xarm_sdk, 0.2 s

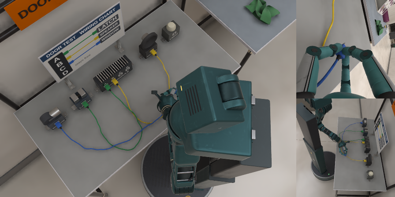R 108 -308 77, -24 -85 -48, -90 2 43, 8, tips 0 -17 151, 0 0 149, -17 10 151. Base. Camera 168 225 1445, 5 -33 -94, -99 -11 -1
arm.set_servo_cartesian([108.4, -308.4, 76.6, 138.1, -50.3, -56.7])
arm.set_gripper_position(49)
arm.move_thumb(0.0, -17.1, 151.2)
arm.move_index(-0.5, -0.3, 149.1)
arm.move_middle(-17.3, 10.0, 151.2)
base.move(0.0, 0.0, 0.0)

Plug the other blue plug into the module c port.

arm.set_servo_cartesian([150.2, -310.4, 76.7, 137.3, -51.1, -44.1])
arm.set_gripper_position(111)
arm.move_thumb(0.0, 8.7, 135.3)
arm.move_index(-25.3, -14.2, 126.2)
arm.move_middle(13.6, -9.0, 127.3)
